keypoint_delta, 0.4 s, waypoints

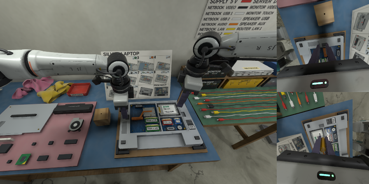R 195 367 298, 0 100 0, -31 0 -95, 17. L -64 417 273, -1 100 -1, -6 1 100, 26. Base. Head 0 45. Camera 1332, 0 71 71, 100 0 0

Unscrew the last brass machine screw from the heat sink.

R555500478509499470493499528 L555514507502499497501499506 B500500500
